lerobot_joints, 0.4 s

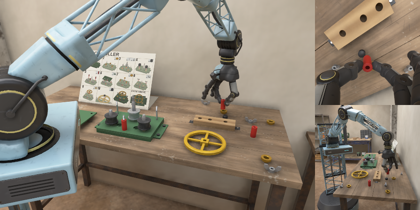R joints -12 53 22 73 -22 57 -71, 808 344 90, 2 0 -100, -34 94 -1, 15, tips 0 -21 175, 30 96 176, 0 18 178, -30 95 176. Torso joints 496. Base. Camera 244 -537 510, 24 88 -40, 96 -27 -1
{"j1.pos": -12.4, "j2.pos": 53.2, "j3.pos": 22.1, "j4.pos": 73.5, "j5.pos": -21.9, "j6.pos": 56.7, "j7.pos": -71.5, "grip.pos": 10, "thumb_x.pos": 0.0, "thumb_y.pos": -20.6, "thumb_z.pos": 175.4, "index_x.pos": 30.3, "index_y.pos": 96.0, "index_z.pos": 176.0, "middle_x.pos": 0.0, "middle_y.pos": 18.0, "middle_z.pos": 178.0, "ring_x.pos": -30.3, "ring_y.pos": 95.4, "ring_z.pos": 176.2, "t1.pos": 496.5, "forward.pos": 0.0, "left.pos": 0.0, "turn_left.pos": 0.0}

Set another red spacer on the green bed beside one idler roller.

{"j1.pos": -13.4, "j2.pos": 41.3, "j3.pos": 23.3, "j4.pos": 93.2, "j5.pos": -20.6, "j6.pos": 49.6, "j7.pos": -64.9, "grip.pos": 0, "thumb_x.pos": 0.0, "thumb_y.pos": -7.1, "thumb_z.pos": 169.9, "index_x.pos": 30.3, "index_y.pos": 95.2, "index_z.pos": 176.3, "middle_x.pos": 0.0, "middle_y.pos": -3.6, "middle_z.pos": 168.1, "ring_x.pos": -30.3, "ring_y.pos": 94.4, "ring_z.pos": 176.6, "t1.pos": 496.5, "forward.pos": 0.0, "left.pos": 0.0, "turn_left.pos": 0.0}
